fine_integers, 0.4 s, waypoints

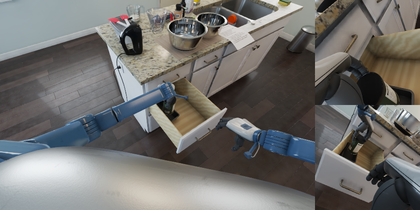R 541 -298 294, 6 5 -100, 82 57 8, 112, tips 21 0 177, 30 133 178, 5 134 178, -18 133 173, -39 135 152. L 785 64 236, 2 3 -100, -100 -8 -2, 74, tips 21 -17 177, 34 -115 178, 9 -110 178, -15 -61 79, -31 -59 73. Camera 130 12 1075, 58 12 -81, 19 -98 0
54133,-29828,29381,14383,27540,1158,11217,2125,-39,17669,2979,13267,17801,524,13350,17841,-1815,13341,17307,-3948,13484,15159,78501,6399,23647,-22869,21036,98,7422,2098,-1692,17658,3397,-11465,17830,880,-11024,17751,-1471,-6095,7927,-3130,-5931,7252

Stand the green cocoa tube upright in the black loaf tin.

54120,-29835,29383,14382,27544,1162,11244,2130,-48,17671,2977,13262,17800,526,13391,17838,-1813,13357,17306,-3945,13488,15157,79122,6995,16509,-23088,21237,-48,5924,2313,-4246,17335,3279,-9733,17629,881,-10139,17535,-1508,-6149,7881,-3062,-5922,7262
